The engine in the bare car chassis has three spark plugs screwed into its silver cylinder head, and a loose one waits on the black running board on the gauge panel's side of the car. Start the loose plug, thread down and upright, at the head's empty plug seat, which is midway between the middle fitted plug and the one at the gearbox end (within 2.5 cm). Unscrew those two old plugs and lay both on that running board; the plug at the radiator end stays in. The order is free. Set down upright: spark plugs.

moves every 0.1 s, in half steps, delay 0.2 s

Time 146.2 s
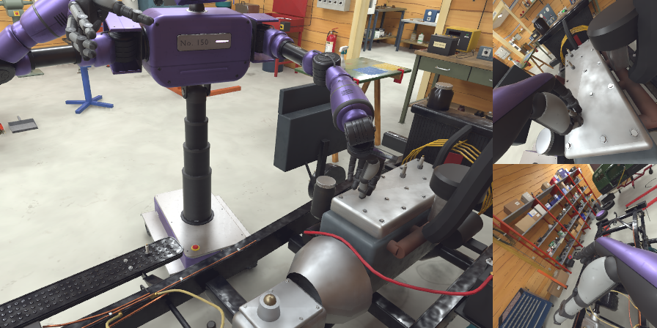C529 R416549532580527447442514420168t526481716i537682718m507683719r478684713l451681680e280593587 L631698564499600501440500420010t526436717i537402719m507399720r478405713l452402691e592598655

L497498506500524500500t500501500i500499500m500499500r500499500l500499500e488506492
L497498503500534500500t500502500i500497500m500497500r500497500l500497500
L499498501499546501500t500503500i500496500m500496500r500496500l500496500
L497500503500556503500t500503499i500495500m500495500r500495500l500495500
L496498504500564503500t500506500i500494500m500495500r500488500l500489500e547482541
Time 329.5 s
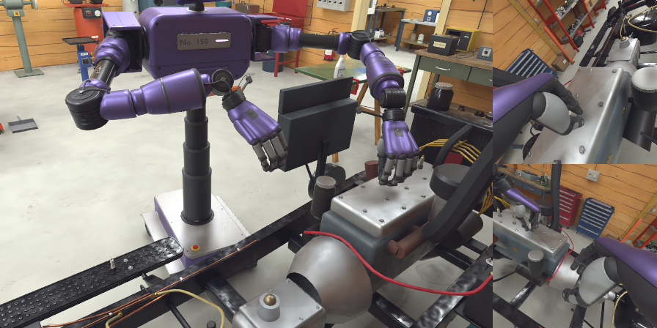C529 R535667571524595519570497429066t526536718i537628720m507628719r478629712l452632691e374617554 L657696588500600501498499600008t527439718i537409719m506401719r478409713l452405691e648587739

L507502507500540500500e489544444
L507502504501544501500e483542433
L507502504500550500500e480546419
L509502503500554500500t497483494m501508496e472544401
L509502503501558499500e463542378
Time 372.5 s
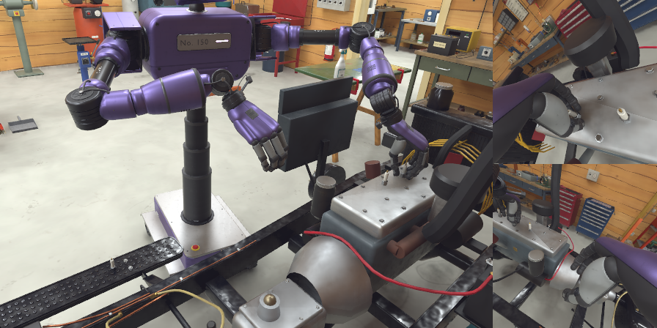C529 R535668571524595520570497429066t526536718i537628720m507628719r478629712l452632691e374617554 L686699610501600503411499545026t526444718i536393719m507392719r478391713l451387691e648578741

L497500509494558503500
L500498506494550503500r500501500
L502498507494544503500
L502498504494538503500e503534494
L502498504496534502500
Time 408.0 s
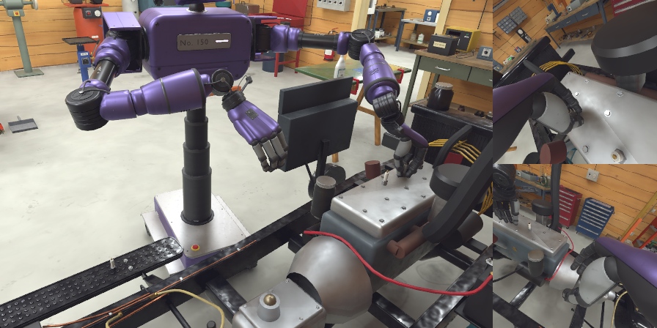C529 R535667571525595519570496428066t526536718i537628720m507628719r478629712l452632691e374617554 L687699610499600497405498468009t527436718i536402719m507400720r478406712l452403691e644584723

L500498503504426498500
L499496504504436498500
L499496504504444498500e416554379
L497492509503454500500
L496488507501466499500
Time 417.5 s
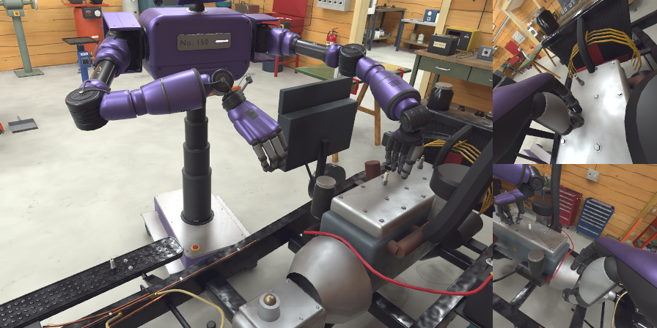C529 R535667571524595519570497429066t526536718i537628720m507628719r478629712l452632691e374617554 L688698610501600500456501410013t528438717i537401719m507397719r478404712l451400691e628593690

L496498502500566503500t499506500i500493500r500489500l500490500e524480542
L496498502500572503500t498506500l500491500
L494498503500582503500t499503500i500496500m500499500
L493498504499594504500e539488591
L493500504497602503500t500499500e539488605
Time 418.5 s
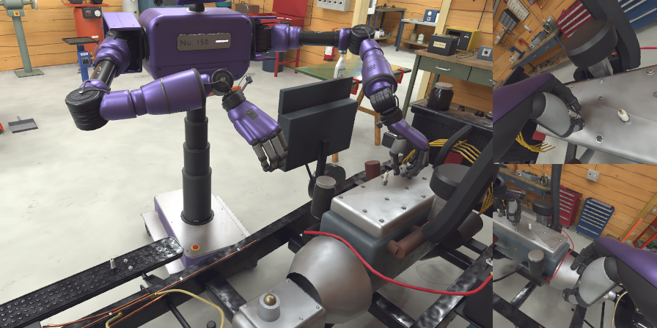C529 R535668571524595519570497429066t526536718i537628720m507628719r478629712l452632691e374618554 L686699610501600503407500538026t526444718i537393719m507392719r478391712l451388691e647581737

L496496507494558503500
L497498506494552503500
L500498506494546503500e500510497
L500496506494540500500
L499494504494536500500
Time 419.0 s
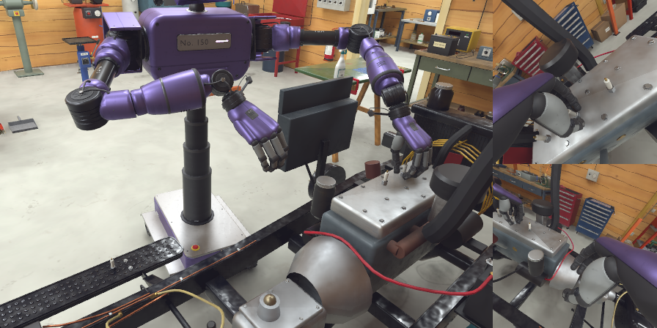C529 R535667571524595519570497429066t526536718i537628720m507628719r478629712l452632691e374617554 L686699611500600503449498586026t526444718i537393719m507392719r478391712l451388691e649582755

L497498506497534500500
L502498504497534500500
L499498504499534501500
L499498504499534501500
L499498504499536501500
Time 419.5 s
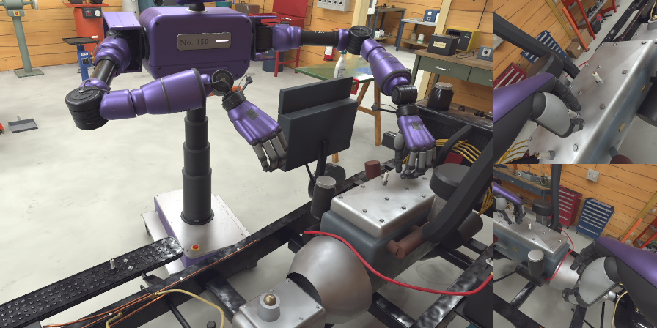C529 R535667571524595519570497428066t526536718i537628720m507628719r478629712l452632691e374617554 L686698611501600501481499598026t526444718i537393719m507392719r478391712l451388691e650586757

L499500504499538501500
L500500503499542501500e496536434
L500500503499546501500
L499498501499552501500
L497498503501552501500
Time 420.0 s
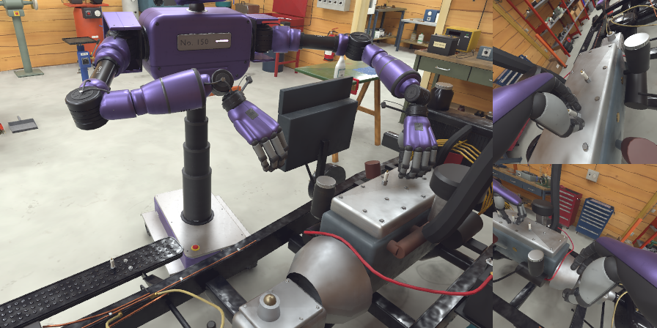C529 R535668571524595519570497428066t526536718i537628720m507628719r478629712l452632691e374617554 L687698612501600500521500598026t526444718i537393719m507392719r478391712l451388691e649593752

L497500503501542501500
L497502503501528501500
L496502504503514500500
L496498502
hold
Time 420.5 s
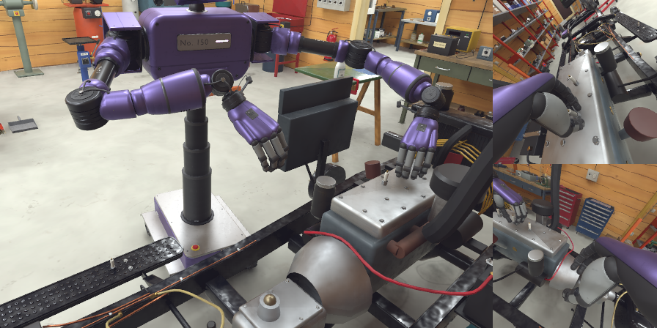C529 R535667571524595519570497428066t526536718i537628720m507628719r478629712l452632691e374617554 L686698612500600499553501585026t526444718i537393719m507392719r478391712l451388691e648599740

hold
hold
L499498501500494500500t500499500m500502500r500501500l500501500
L499498501500488500500t500495500i500504500m500505500r500504500l500504500e495502470
L499496504500486500500
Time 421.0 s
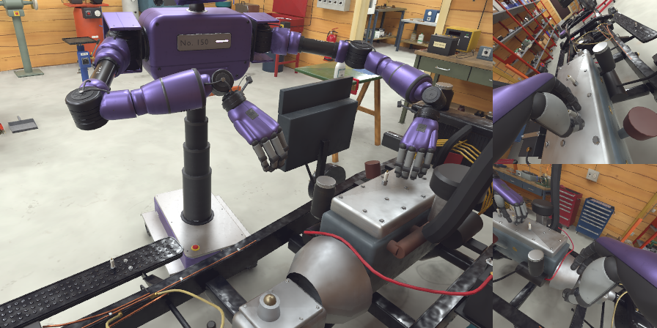C529 R535667571524595519570497429066t526536718i537628720m507628719r478629712l452632691e374617554 L686698612500600500552500586025t526444718i537393719m507392719r478391712l451388691e648599739

L499496504499482499500t500496500i500504500m500505500r500504500l500504500
L497496503499470499500t500496500i500504500m500505500r500504500l500504500
L496496502499460499500t500496500i500504500m500505500r500504500l500504500
L499496501499454499500t500501500i500504500m500500499r500505500l501504500
L497496503497452500500i500504500m500499499r500505500l501504500e502482513
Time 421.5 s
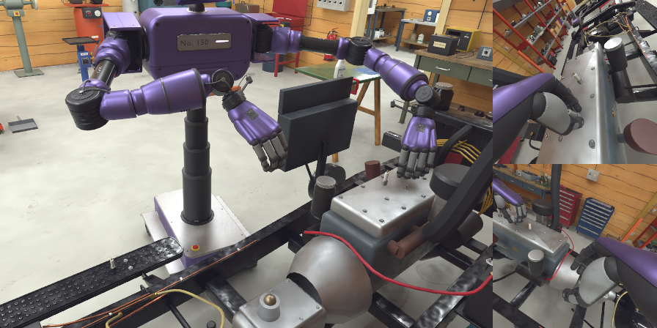C529 R535667571524595519570497429066t526536718i537628720m507628719r478629712l452632691e374617554 L686699612500600501533499594014t527439718i537398719m507398720r478397712l451394691e649596746

L497496503497456500500t500498499i500499500m500502499r500506500l500505500
L497496503496460499500t501489498i499503499m500505499
L497496503499464499500t501481495i499507497m500507498
L497496503499466499500t502477493i499511496m501508497
Re509506503 L497498500499466499500e499476466
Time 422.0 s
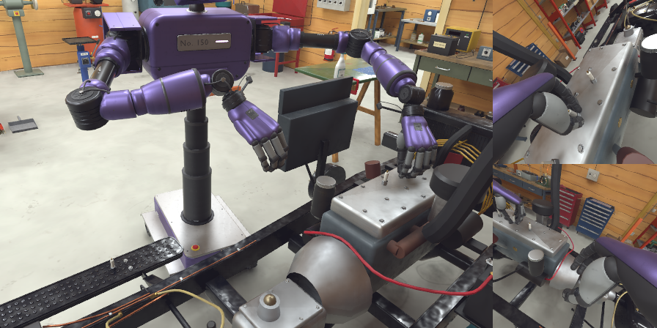C529 R535667571524595519570497429066t526536718i537628720m507628719r478629712l452632691e374617554 L686698611500600501487499599011t527437718i537400719m506399720r478405712l452401691e650587757

L497496500501466499500i499511496m501508497l500501500
L497496500501468499500t501479493
L497496500501466499500e499500460
L497496500501462499500e500516459
L499498499501460499500
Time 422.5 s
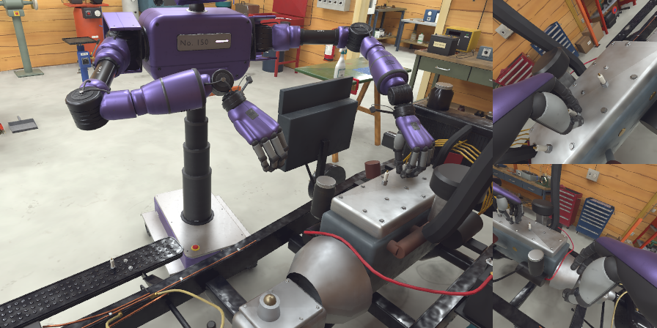C529 R535668571524595519570497429066t526536718i537628720m507628719r478629712l452632691e374617554 L686698611500600500455500589009t527436717i537401719m507399720r478405712l452402691e649581757

L499496499501454499500
L499496499503448500500
L500496497503440500500e493498411
L501496499503432500500
L501496499504422498500e481496370
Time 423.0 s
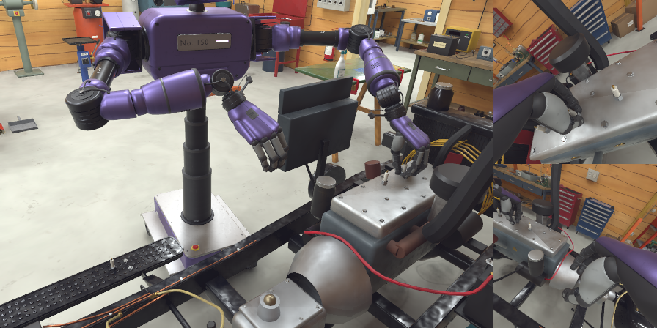C529 R535667571524595519570497429066t526536718i537628720m507628719r478629712l452632691e374617554 L686698610499600499418500557009t527436717i537401719m507399720r478405712l452402691e649582751

L503498497506414500500
L504496498506406500500e461512333
L504496498507402501500
L503496500508406500500e440530324
L501498501508412500500
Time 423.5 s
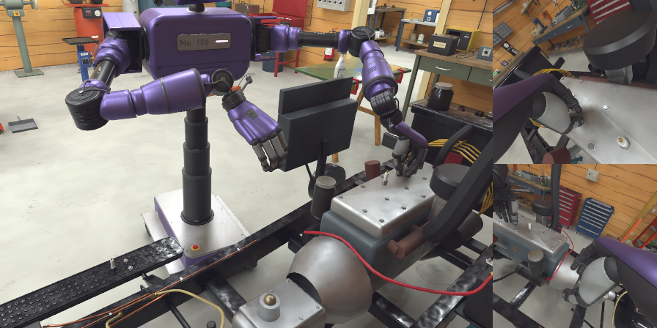C529 R535667571524595519570496428066t526536718i537628720m507628719r478629712l452632691e374617554 L687698610499600497403498477009t527436717i537402719m507400720r478405712l452402691e644583723

L500498503507420498500e429548350
L500498503504428498500t501479493i499509497m501509496e426546360
L499496504504436498500
L499494507504444498500
L497492509501454499500
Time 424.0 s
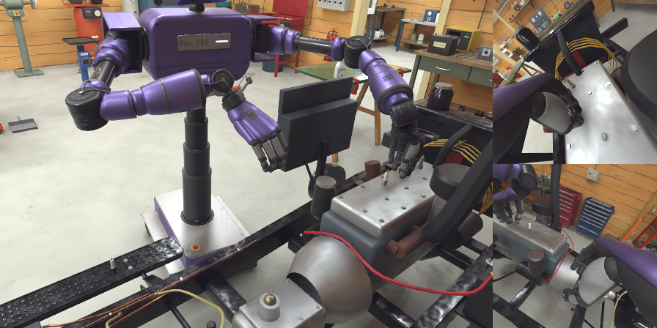C529 R535667571525595519570496428066t526536718i537628720m507628719r478629712l452632691e374617554 L688698610499600499445499416009t526436717i537402719m507399720r478405712l452402691e631589694

L496488510501464499500
L495488509501478499500
L495488509
hold
hold
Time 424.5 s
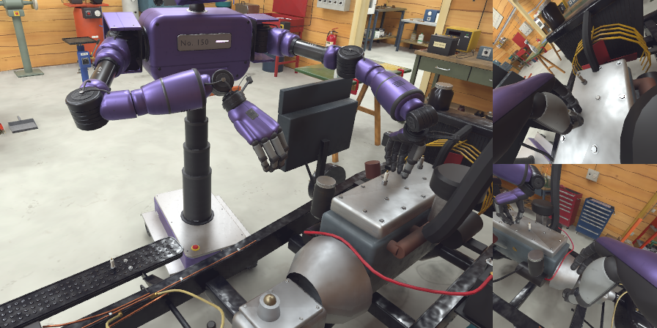C529 R535668571524595519570497428066t526536718i537628720m507628719r478629712l452632691e374617554 L688698610499600500472500404009t526436717i537402719m507399720r478405712l452402691e623596682

L496492507500506500500t500485495i500506498m500507497
L496496507500514500500t500496499i500502499m500502499
L496496507500524500500t500501500i500499500m500499500r500499500l500499500
L496498504500534500500t500502500i500498500m501497500r500497500l500497500e500498500
L497498503499546501500t499503500i500496500m500496500r500496500l500496500
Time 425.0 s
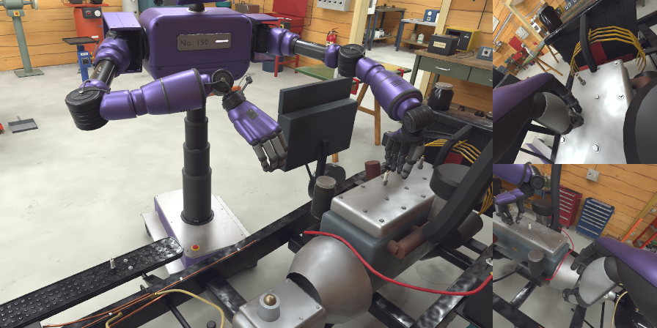C529 R535667571524595519570497429066t526536718i537628720m507628719r478629712l452632691e374617554 L688698610500600500465500406010t527437718i537402719m506399720r478405712l452402691e624595685

L496498502500556503500t499504500i500495500m500495500r500494500l500494500
L496496502500566503500t499506500i500494501m500495500r500489500l500489500e524482542
L496498502499572501500t500504500i500495501
L494498503499582501500m500499499
L493498504500592503500e537486586
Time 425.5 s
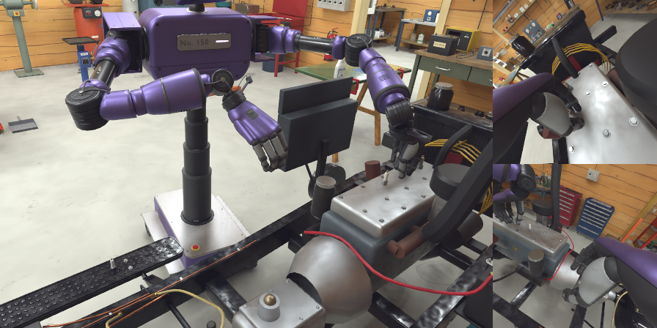C529 R535667571524595520570497429066t526536718i537628720m507628719r478629712l452632691e374617554 L688698610501600501418501442025t526444718i537394720m507392720r478393712l452390691e637584705

Re507504501 L493498504499600504500e535488601
L493496504496602504500e532494609
L493498507496596504500e526510604
L496498507496586504500l500499500e519518586
Re504500501 L499494504494574503500e511512562
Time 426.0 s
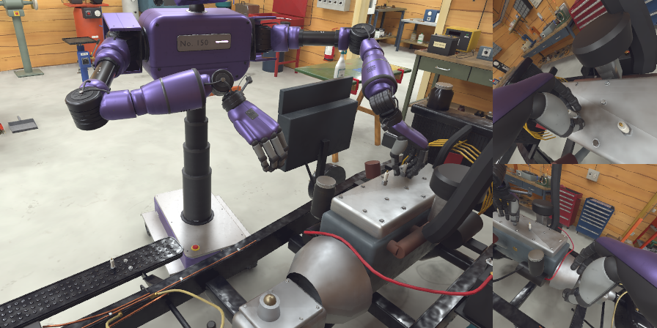C529 R535668571524595519570497429066t526536718i537628720m507628719r478629712l452632691e374617554 L687699610501600503403500523026t527444718i537393720m507392719r478392712l452388691e646579731

L496498507493562504500
L497498506493554502500
L500496506493548502500
L499496507494544503500e500508497
L500494506496540502500
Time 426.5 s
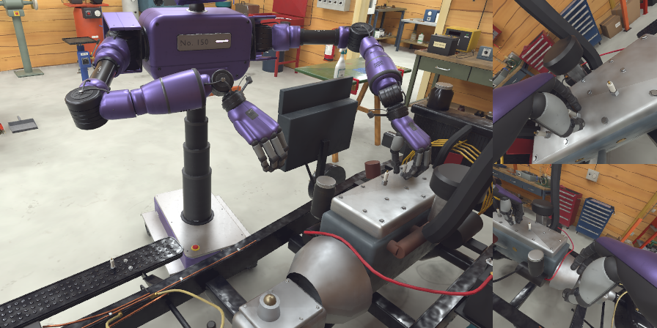C529 R535667571524595519570497429066t526536718i537628720m507628719r478629712l452632691e374617554 L686699611501600502441499581026t527445718i537393720m507392719r478392712l452387691e649581754

L502494504496536502500
L503496503496534502500
L502498504499532501500
L502498504499532501500
L499498504499532501500
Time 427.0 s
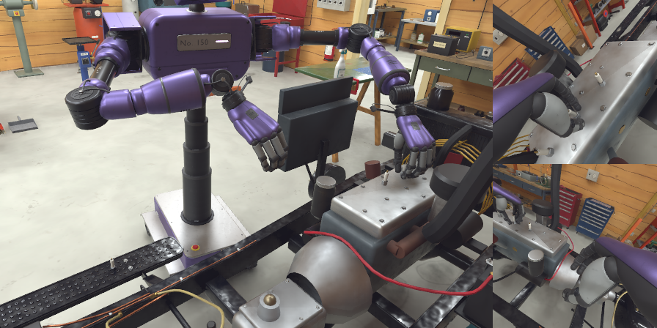C529 R535667571525595519570496429066t526536718i537628720m507628719r478629712l452632691e374617554 L686698611501600501472499596026t527445718i537393720m507392719r478392712l452387691e649582757

L500498503497534500500
L500498503499538501500e497534448
L502498504500542503500
L500498503500544503500
L497500503500550503500
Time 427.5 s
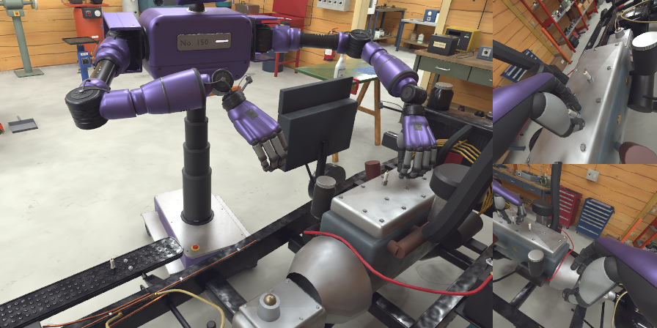C529 R535667571525595519570496428066t526536718i537628720m507628719r478629712l452632691e374616554 L686698612501600501512499599026t527445718i537393720m507392719r478392712l452387691e649590754

L499500504499552501500
L497500503501542501500
L497502503501528501500
L496500502503514500500
hold
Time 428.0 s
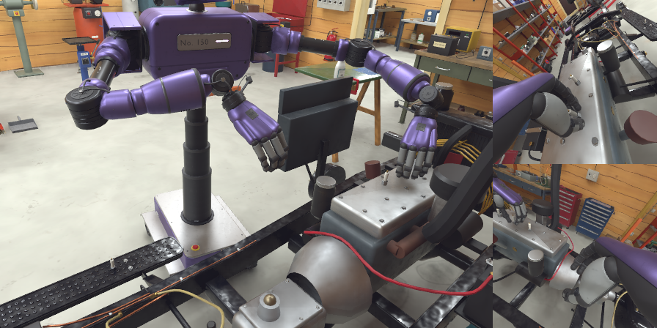C529 R535667571525595519570496428066t526536718i537628720m507628719r478629712l452632691e374617554 L687698612500600498552501586026t527445718i537393720m507392719r478392712l452387691e648598741

L499496501503498500500
L499496501e491508448
Le491508451
hold
L497496503500498500500t500494500i500506500m500505500r500504500l500504500
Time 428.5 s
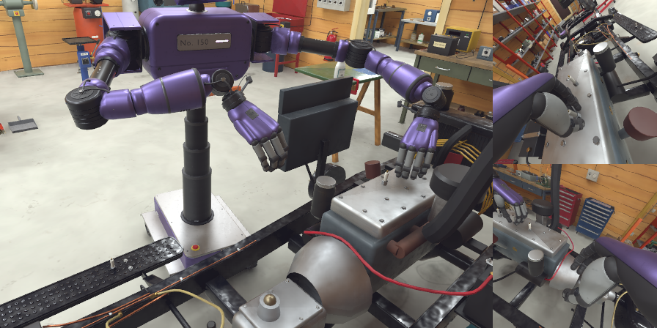C529 R535667571524595519570497429066t526536718i537628720m507628719r478629712l452632691e374617554 L686698612500600500553500585026t527445718i537393720m507392719r478392712l452387691e648598739

L497496503500494500500
L497498503500490500500i500507500m500505500r500504500l500504500
L500498503500486500500t500495500i500507500m500505500r500505500l500504500
L500496503499480499500t500500499i500507499m500505500l500504500
L499496501499468499500t499501500i500504500m501500500r500505500l500504500
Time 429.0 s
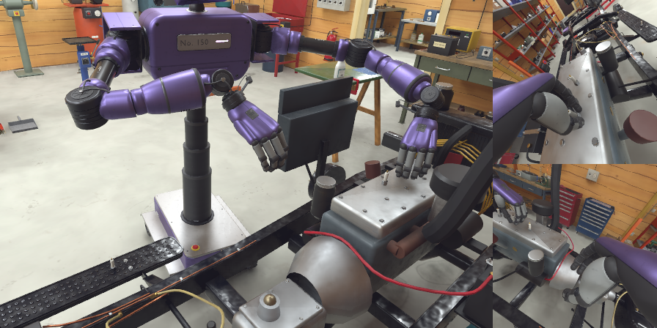C529 R535667571524595519570497429066t526536718i537628720m507628719r478629712l452632691e374617554 L686698612500600501547499588013t527439718i537400720m507398719r478397713l451392691e648597741

L497496503499458499500t500491497i499505498m500502498r500507500l500508500e503488514
L499496504499454499500t501481495i499507497m500503498
L500496503497454500500t503476492i499511495m500507497
L499494501496456499500t503479493
L499494501496460499500t502479493e500476494
